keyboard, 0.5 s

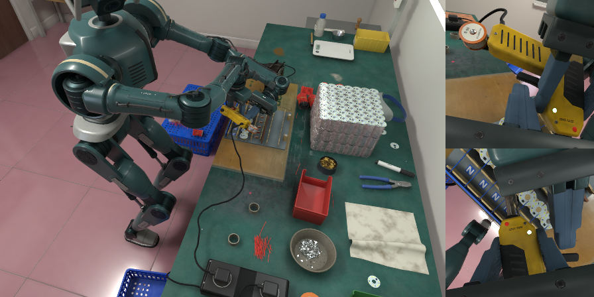R 61 765 908, 4 100 3, 71 -1 -71, 46. L 98 765 866, -69 25 -68, -71 0 71, 0. Base. Camera 868, 1 73 68, 100 -1 0

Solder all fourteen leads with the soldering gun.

R> d1 f5 s2 x9 L> f5 s2 z4
